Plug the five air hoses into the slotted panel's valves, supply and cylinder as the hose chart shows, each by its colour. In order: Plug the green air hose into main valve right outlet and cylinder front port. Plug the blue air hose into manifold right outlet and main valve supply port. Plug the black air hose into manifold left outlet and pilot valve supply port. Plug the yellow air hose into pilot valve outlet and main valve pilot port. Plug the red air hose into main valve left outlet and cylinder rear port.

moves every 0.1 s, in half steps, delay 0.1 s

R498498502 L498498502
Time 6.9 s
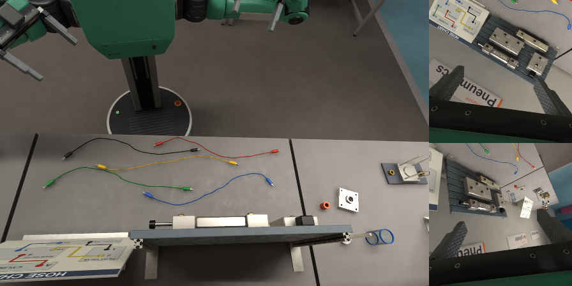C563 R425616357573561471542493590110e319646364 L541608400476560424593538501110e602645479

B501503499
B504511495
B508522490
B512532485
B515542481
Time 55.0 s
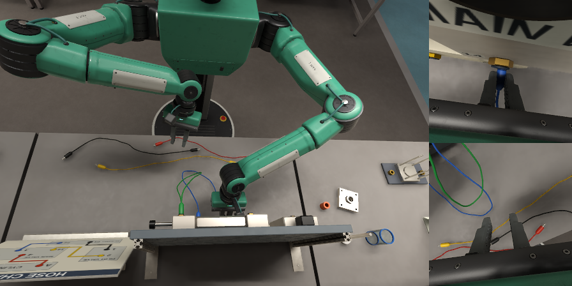C563 R494687341490591460403500523028e412607358 L536721286500590457400499497014e613636352

R488498504 L500490506500498500500
R474498505500502500500 L501484516500496500500
R452500506500504500500 L499468534500486500500
R432502508500506500500 L500456550500476500500
R420506509498510500500 L502450558500470500500
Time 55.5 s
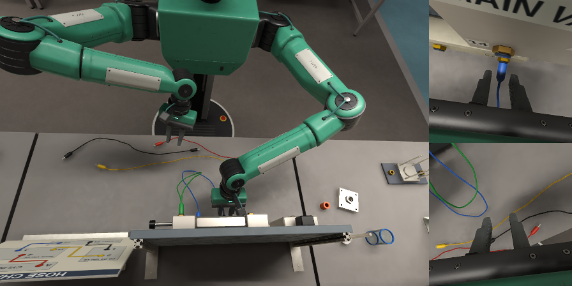C563 R488687342489591460403500525028e407608361 L536717290502591458400499493028e614634353

R418512507498512500500e429514543 L504450560500464500500
R420516505500512502500e431520543 L506452562500460500500
R422516505500510502500e432526545 L508452562500460500500
R422518505498510500500e434532548 L508450562500462500500
R422516505498512500500e434532552 L508452564502460500500
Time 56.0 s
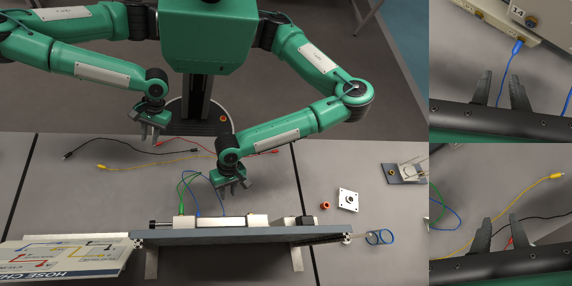C563 R467691344485591460406500534028e387613373 L538704306515591461408499461028e614625355

R422516505500512502500e438534554 L506454564502460500500
R422518505500510502500e440536560 L504456564502462500500e486466505
R424520505498510500500e442538564 L492464566502462500500
R424518505498512500500 L480472567500460500500
R422518505500512502500 L466488563500460498500
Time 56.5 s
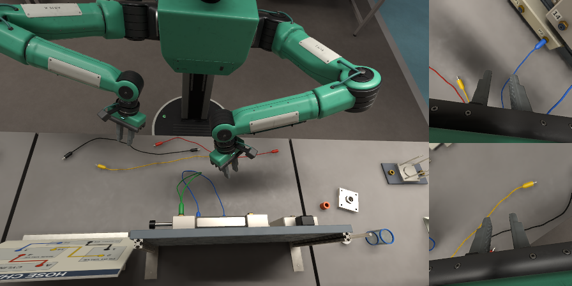C563 R445696345481590461410500543028e369623389 L539692323528591470428499431028e612616357

R424518505500510502500 L456502558500462500500
R424520503498510500500e457560576 L452520554502462500500
R424520505498512500500 L452532548502460500500
R424520507498512502500 L455542542500460500500
R424520505498510502500 L457548540500460500500
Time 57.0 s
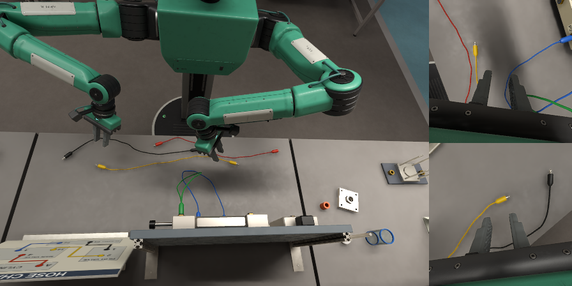C563 R424702346477590463415500552028e357637410 L528695338538591483458500409028e596617352

R426520505500510502500 L459548539500462500500
R426520505500512500500 L457546542500462502500
R426522507498512500500 L458544546500462502500e448530488
R428526507498510502500 L458540548500462500500
R432532508498510502500 L456538548500464500500
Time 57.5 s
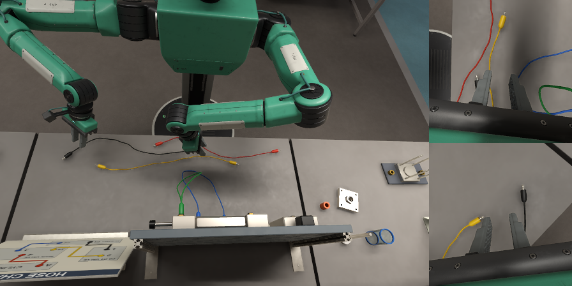C563 R403709347473590465420500561028e352647430 L516708349542591498493500400028e581625348

R438534506500508500500 L459536541500470500500
R456528504500506500500 L471526531500482502500
R474518503 L483516523500492502500
R490506502 L494506512
hold
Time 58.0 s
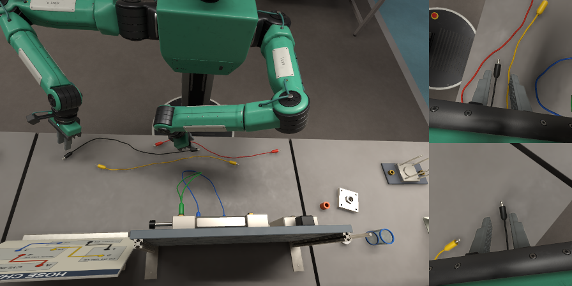C563 R388717349470589466424500565028e351652441 L506716359541591507516501401028e571632346

R502498502
L502498502
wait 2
R504496502 L504498502
hold
R504496502
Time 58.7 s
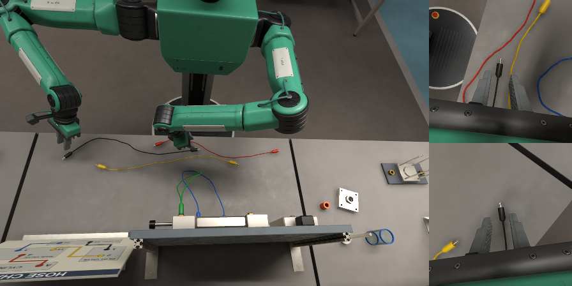C563 R388717349470589466424500566028e351652441 L506716359541591507516501401028e571632346

hold
hold
R500504500 L504506502
R498512498 L506514504
R496522496 L510524504500498500500
R494532494 L512534504
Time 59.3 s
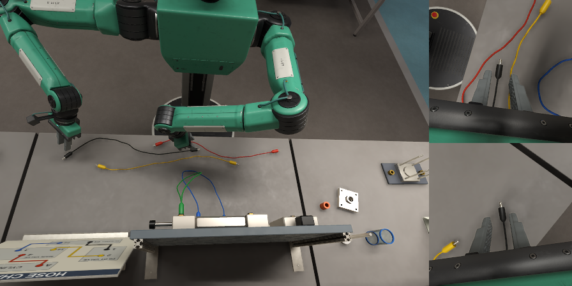C563 R388719349470589466424500566028e351652441 L507718359541591507516501401028e571633346

R494540492 L512542504
R494544492 L510546504
R496542496 L508544504
R498534498 L504538504
R500524500 L504528504
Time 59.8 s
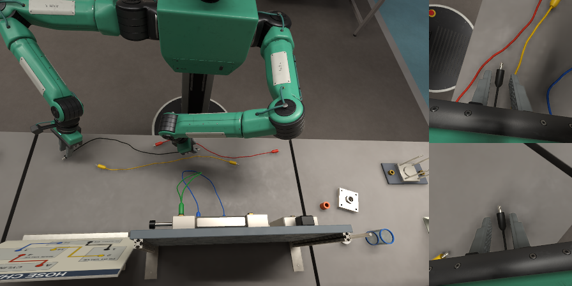C563 R386730346470589466424499566028e351650436 L509729359541591508517501401028e571640345

R502518502 L502518502
R502510502 L502510502
R502504502 L502506502
hold
hold
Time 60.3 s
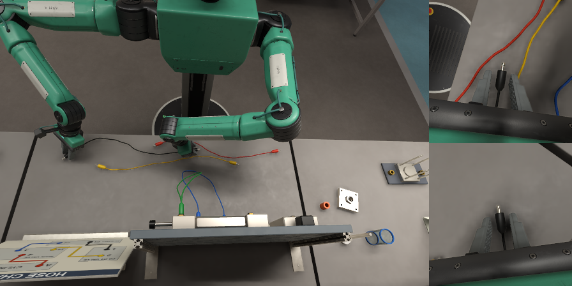C563 R386734346470589466424499566028e351650434 L510734360541591508517501401028e571643345

R502502502500500500472 L502502502500500500472
hold
hold
hold
hold
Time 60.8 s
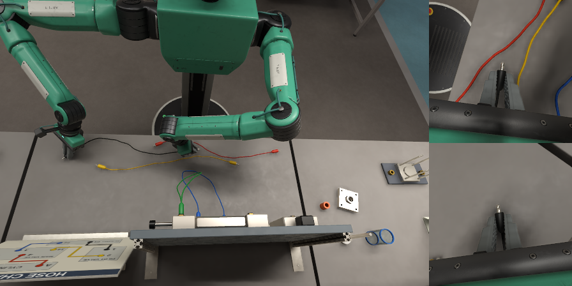C563 R385734347470589466425499566013e351650434 L509734360541591507517500401013e570643345

hold
R504496500 L502498500
R504484500 L500490500
R506462500500498500500 L498472500500504500500
R508438504498496502500 L496450502498510500500
R512416506498494502500 L496432500498516500500
R518402503500492500500 L494420498500520500500
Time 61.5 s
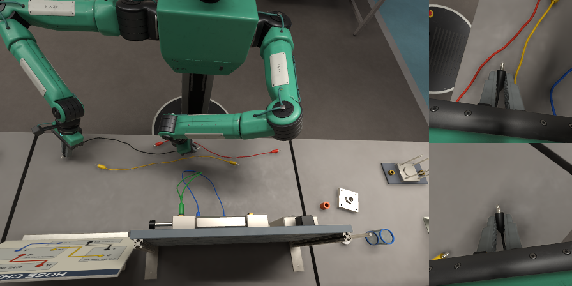C563 R386728346470589465423499564013e351650437 L509728360542591506513500401013e571639345

R534406497500490500500 L500418494500524500500
R554426490500490502500 L512424492500526500500
R578446487500490502500 L532434487500526500500
R596460487500490500500 L553446480500526500500
R606466490500490500500 L567456476500526500500
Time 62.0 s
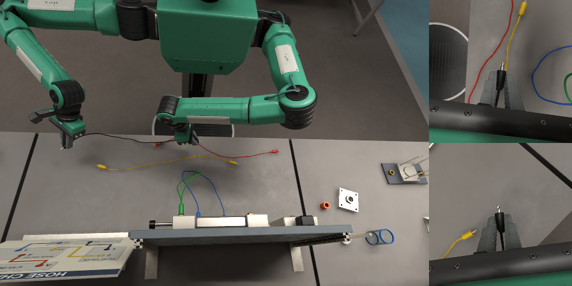C563 R398707344473589463418499558013e351648433 L511709357541591496491500400013e575626347

R608468496500490500500 L571460473500526500500
R606470502500490500500 L571464475500526498500
R606468504500490500500e534458399 L569466475500526498500
R608470504500490498500e548454394 L571470475500526500500
R608474504500490500500e554456394 L573474475500524500500
